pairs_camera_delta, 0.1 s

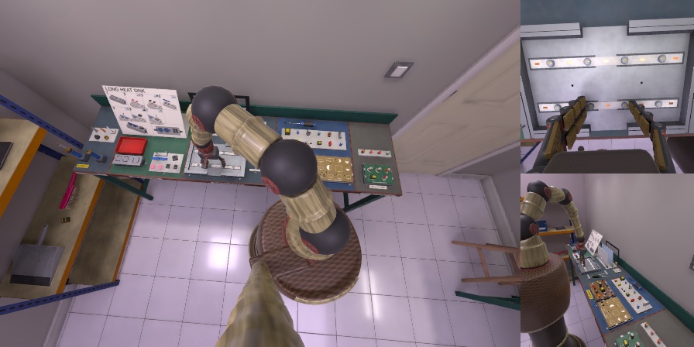R -256 -51 1122, -1 36 93, 100 7 -2, 84. Base. Camera 1049, 0 -36 -93

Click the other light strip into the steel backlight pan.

position x=+0 y=-8 z=-22 rotation rx=-0.1 ry=-0.2 rz=-1.0 grip=-40 | base forward=+0 left=+0 turn_left=+0.0
